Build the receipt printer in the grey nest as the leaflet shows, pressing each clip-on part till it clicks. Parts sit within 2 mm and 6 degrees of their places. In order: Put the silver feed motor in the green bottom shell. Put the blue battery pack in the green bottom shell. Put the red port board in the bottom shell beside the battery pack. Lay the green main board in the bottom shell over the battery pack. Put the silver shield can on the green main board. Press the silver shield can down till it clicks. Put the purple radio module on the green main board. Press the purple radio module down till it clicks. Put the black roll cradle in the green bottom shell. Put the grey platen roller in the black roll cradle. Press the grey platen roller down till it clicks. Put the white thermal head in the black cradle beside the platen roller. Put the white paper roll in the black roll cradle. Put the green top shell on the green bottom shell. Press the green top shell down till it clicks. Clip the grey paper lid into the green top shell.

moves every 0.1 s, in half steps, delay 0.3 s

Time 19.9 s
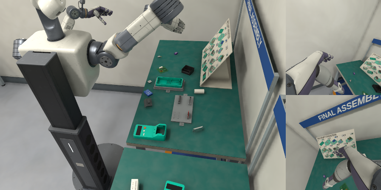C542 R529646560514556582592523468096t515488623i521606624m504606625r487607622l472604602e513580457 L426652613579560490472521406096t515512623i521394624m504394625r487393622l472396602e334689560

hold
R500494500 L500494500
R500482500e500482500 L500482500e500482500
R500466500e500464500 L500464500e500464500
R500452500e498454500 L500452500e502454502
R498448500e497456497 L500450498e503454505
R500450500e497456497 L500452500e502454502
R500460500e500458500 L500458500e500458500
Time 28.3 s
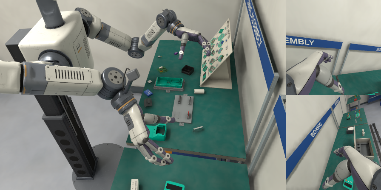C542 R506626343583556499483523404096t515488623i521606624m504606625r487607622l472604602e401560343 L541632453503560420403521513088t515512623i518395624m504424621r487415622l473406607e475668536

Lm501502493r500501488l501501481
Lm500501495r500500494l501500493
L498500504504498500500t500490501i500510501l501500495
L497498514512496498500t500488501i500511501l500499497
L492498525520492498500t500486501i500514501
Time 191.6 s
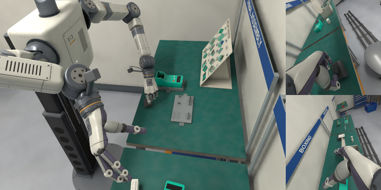C542 R484613326581556485468523408096t515488623i521606624m504606625r487607622l472604602e381548343 L487732492500600500491500600024t516480606i517426608m506457574r490460566l479461560e467634579

L500510500t500498500i500503499m500500498r500500499l500500499
L500506502t500498500i500505500m500499500r500500501l501500500
Lm500500501r500500501
L500500500t500498500m500500501r500500501
Lt501497500i501504500
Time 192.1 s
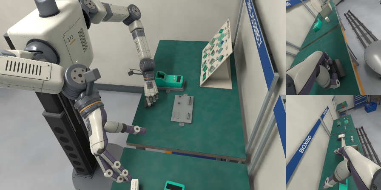C542 R484613326581556485468523408096t515488623i521606624m504606625r487607622l472604602e381548343 L487736492500600500491500600018t517476606i517430607m506456573r490460566l479461559e468637577

Lt500501500i500501500
Lt500499499i500503499m500500499r500500499l500500499
Lt500496499i501504498m500500497r500500497l500500497
Lt500495499i501505498
Lt501494498i501506498m500500497r500500497
L500492500498498498500m500500497r500500497l501500497
L498484500497492493500m500500497r500500497
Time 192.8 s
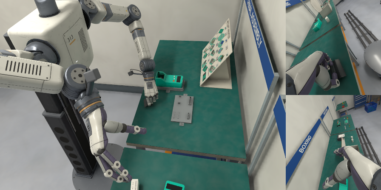C542 R484613326581556485468523408096t515488623i521606624m504606625r487607622l472604602e381548343 L487736492500600500491500600014t517474606i518435608m506456572r490460565l479461558e468637577

L498478502494482489500t500495498m500500497r500500497
L495476503493472484500m500500497r500500497l500500498
L497476505491468484500
L499476506489466483500m500500497r500499497l500500498
L502476509491466486500
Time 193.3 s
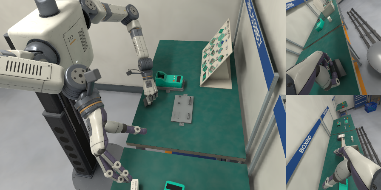C542 R484613326581556485468523408096t515488623i521606624m504606625r487607622l472604602e381548343 L487733492506600498482503598013t518473606i517434608m506456568r490460560l480461555e459639582

L504476509490464488500
L506476511492462490500m500499498r499499499l500499499
L505476513492462492500
L505476513491464494500
L505478515491464496500r500499499l500499499
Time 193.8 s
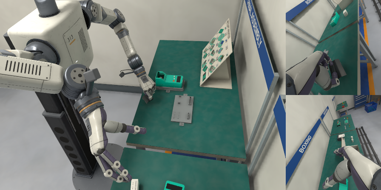C542 R484613326581556485468523408096t515488623i521606624m504606625r487607622l472604602e381548343 L487726494520598493453516587013t518473607i517434608m506456565r491459557l479461552e436647587

L506480518490462498500
L508480518492462498500
L508482518492462498500
L508484520492464498500
L508484520492462500500e450522475
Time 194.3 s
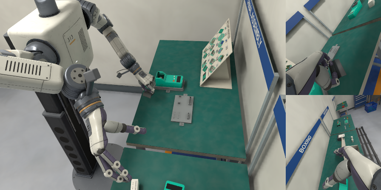C542 R484613326581556485468523408096t515488623i521606624m504606625r487607622l472604602e381548343 L489720499526596493427524564013t518473607i517434608m506455563r490458556l478459551e417653585

L509484523494462501500
L509484523494462501500
L509486523492462500500
L510488521492464500500
L509488523494464501500
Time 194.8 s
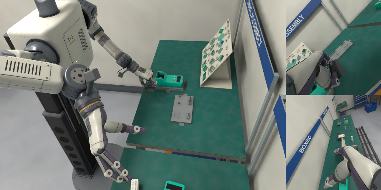C542 R484613326581556485468523408096t515488623i521606624m504606625r487607622l472604602e381548343 L491716504528596495411527537013t518473607i517434608m506455563r490458556l478459551e406657579

L511488523494462501500
L511490523492462500500
L511492525492462500500e477526454
L511492525492464500500
L513492525492462498500
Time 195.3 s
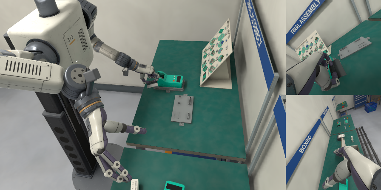C542 R484613326581556485468523408096t515488623i521606624m504606625r487607622l472604602e381548343 L494712511528596498404528499013t518473607i517434608m506455563r490458556l478459551e394666566

L511494525494462501500
L511494525494462501500
L511494525492464500500
L511496525492462500500t498496498i501507497r500499500l500499500e507524452
L511498525493462503500e513524452
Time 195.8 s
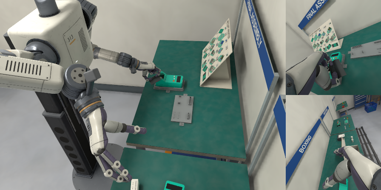C542 R484613326581556485468523408096t515488623i521606624m504606625r487607622l472604602e381548343 L497710518528596501411526464013t518473607i517434608m506455563r490458556l478459551e390673552

L512498527493462503500e524524458
L513500525493464505500e535520481
L513500525492464507500e539520482
L513502525492464508500e545516483
L513504525494464509500e550514488
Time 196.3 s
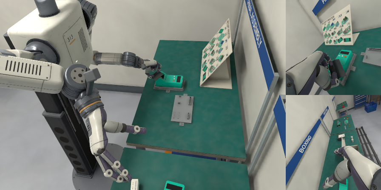C542 R484613326581556485468523408096t515488623i521606624m504606625r487607622l472604602e381548343 L500709525526596503428521434013t516473607i517434608m506455563r490457556l478458551e395679542

L513504525493464511500e552516485
L511506523493466515500e559514493
L512508521492466517500e563512492
L512510521494468519500e560510479
L511514517496470520500e554510469
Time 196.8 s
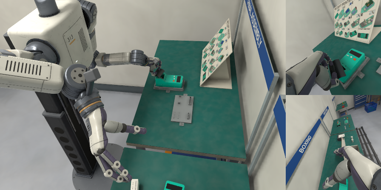C542 R484613326581556485468523408096t515488623i521606624m504606625r487607622l472604602e381548343 L503710531517598503453511412013t516473607i517434608m506455563r490457556l478458551e408683538

L506516510497478516500
L503518505498486510500
L502514500499494506500
hold
L500502502
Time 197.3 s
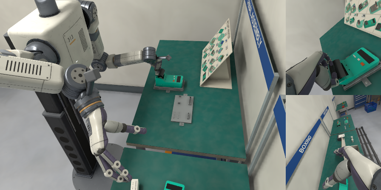C542 R484613326581556485468523408096t515488623i521606624m504606625r487607622l472604602e381548343 L505713535502600501475501403013t516473607i517434608m506455563r490457556l478458551e419685533

hold
hold
hold
hold
L500500498500498500500
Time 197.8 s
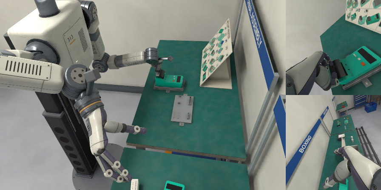C542 R484613326581556485468523408096t515488623i521606624m504606625r487607622l472604602e381548343 L505715536500600500478500403013t516473607i517434608m506455563r490457556l478458551e420685532

L500502498500494498500t501496498
L500504498500494498500
L498506500
L500508500
L500510500
L500510500
L500512500
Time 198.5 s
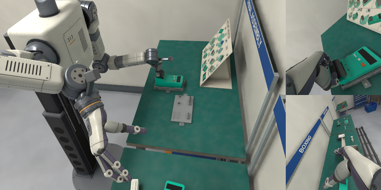C542 R484613326581556485468523408096t515488623i521606624m504606625r487607622l472604602e381548343 L504716535501600500481500402013t517473607i517434608m506455563r490457556l478458551e420686531

L500512500
L500510500
L500508500
hold
L500500500
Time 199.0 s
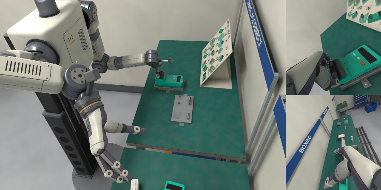C542 R484613326581556485468523408096t515488623i521606624m504606625r487607622l472604602e381548343 L504719535500600500481500402013t517473607i517434608m506455563r490457556l478458551e420686531

hold
hold
hold
hold
hold
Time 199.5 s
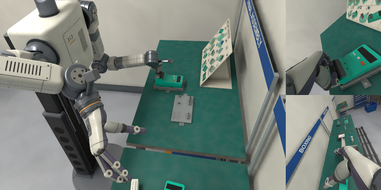C542 R484613326581556485468523408096t515488623i521606624m504606625r487607622l472604602e381548343 L504719535501600500481500402013t517473607i517434608m506455563r490457556l478458551e419686531

L502506500
L500510500
L500514500
L500518500
L500522500
L502524500
L502530502
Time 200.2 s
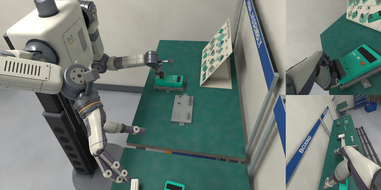C542 R483613325582556485468523408096t515488623i521606624m504606625r487607622l472604602e381548343 L504720535501600500481501402014t517473606i517434607m506455563r490457556l478458551e419686530

L502532502
L502534502
hold
hold
L502524502
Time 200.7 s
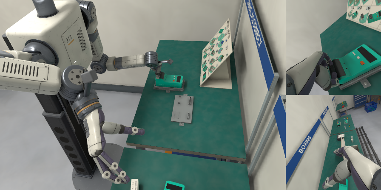C542 R483613325582556485468523408096t515488623i521606624m504606625r487607622l472604602e381548342 L504720535502600500481501402014t517473605i517433606m506455563r490457556l478458551e419686530

L502514502
L502506502
L502498502i501506499
L502498502t500499499i500502499
L502498500t500501499i500498499
Lt500503499i500496499
Lt500504499i500496499
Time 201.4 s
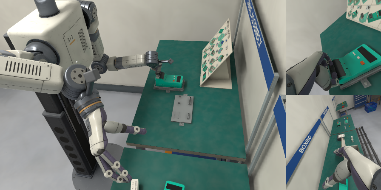C542 R484613326581556485468523408096t515488623i521606624m504606625r487607622l472604602e381548343 L504720535501600500481500402013t517473606i517434607m506455563r490457556l478458551e419686530

hold
Lt499502501i499498501m500501504r500502502l500501501
Lm500500506r500501504l501502505
L500498500t500501501m500500506l500501503
L500488500m500500506r500501507l501502505
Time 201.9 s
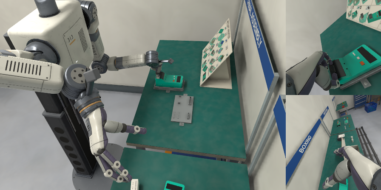C542 R484613326581556485468523408096t515488623i521606624m504606625r487607622l472604602e381548343 L505719535501600500481500402020t517477605i517430606m506455563r490457556l478458551e419686530

L500478502500500498500m500501505r500501505l501501504
L498468502505504487500i500499500m500501504r500501505
L495458503508510475500t499504500i499494500l500500502e463494527
L498438508510516472500t498512509i498487509m500500501l500500502e462490541
L502422519511522476500t498512509l500500501
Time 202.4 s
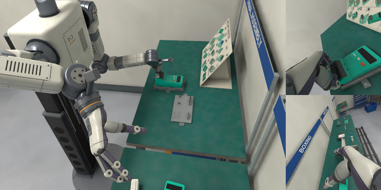C542 R484613326581556485468523408096t515488623i521606624m504606625r487607622l472604602e381548343 L505716535502600501480501402021t517478606i517429607m506456573r490460564l479461558e418686531

L511422541512524484500
L521430564514526491500
L529450582516526493500e495468585
L531470591515526495500
L528486588515522497500
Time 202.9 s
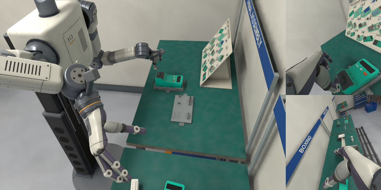C542 R484613326582556485468523408096t515488623i521606624m504606625r487607622l472604602e381548343 L506700540522597508467515407039t515490615i515416616m506457574r490460566l479461559e412683541

L522496575513518497500
L517500553509514498500
L511500531505508497500e492482527
L505500515
L501502504
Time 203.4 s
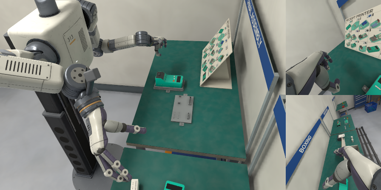C542 R484613326581556485468523408096t515488623i521606624m504606625r487607622l472604602e381548343 L514692564529595516448529420040t515491615i515415616m506457574r490460566l479461559e409673562

hold
hold
hold
hold
hold
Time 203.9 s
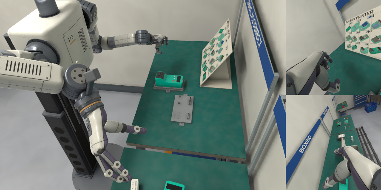C542 R484613326581556485468523408096t515488623i521606624m504606625r487607622l472604602e381548343 L515692567530594516446531422040t515491615i515415616m506457574r490460566l479461559e408672564

hold
hold
hold
hold
hold
